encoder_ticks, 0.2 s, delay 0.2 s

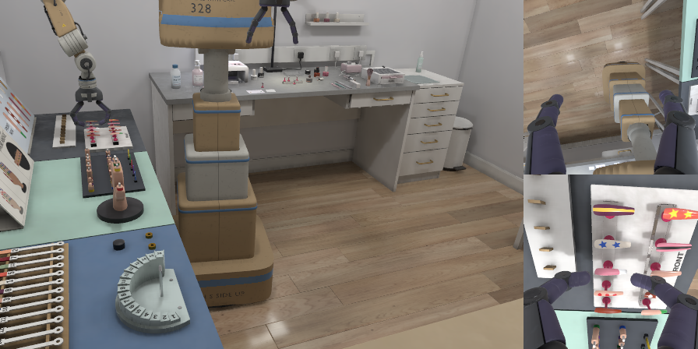R joints 5 85 -63 115 -36 -26 4, 132 -468 821, 0 0 -100, -19 98 0, 48, tips 0 -33 130, 0 32 131. L joints 125 11 -104 91 -84 33 -103, 386 135 1186, 0 0 -100, 0 -100 0, 126, tips 0 75 146, 0 -74 147. Torso joints 612. Base. Camera 1801 -176 1412, -88 19 -43, 18 98 5
2106,3019,1330,3360,1641,1752,2096,48,0,-33,130,0,32,131,3465,2178,867,3078,1095,2427,873,126,0,75,146,0,-74,147,612,0,0,2048

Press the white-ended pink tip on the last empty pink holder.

2107,3022,1331,3344,1644,1769,2086,48,0,-33,130,0,31,130,3465,2178,867,3079,1096,2427,874,126,0,75,146,0,-74,147,612,0,0,2048
